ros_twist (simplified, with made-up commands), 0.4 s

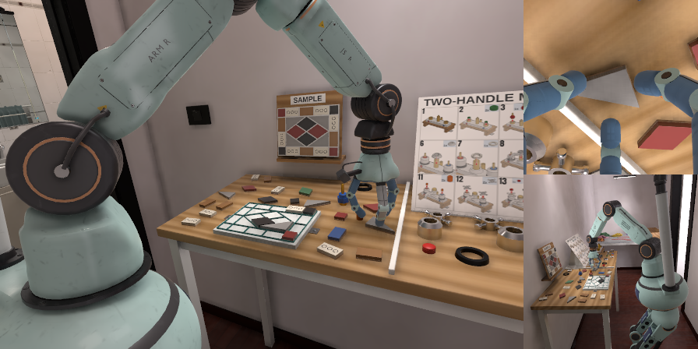R 406 -331 34, 1 -1 -100, 91 41 0, 44, tips 0 -30 147, 26 15 146, -26 15 146. Base. Camera -230 -426 348, 81 49 -30, 49 -87 -11

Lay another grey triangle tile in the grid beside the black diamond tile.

twist: {linear: {x: -0.001, y: 0.002, z: -0.032}, angular: {x: 0.00, y: 0.00, z: 0.00}}
gripper: {position: 0.044}
thumb: {thumb_x: 0.000, thumb_y: 0.000, thumb_z: 0.000}
index: {index_x: 0.000, index_y: 0.000, index_z: 0.000}
middle: {middle_x: 0.000, middle_y: 0.000, middle_z: 0.000}
cmd_vel: {linear: {x: 0.000, y: 0.000}, angular: {z: 0.000}}
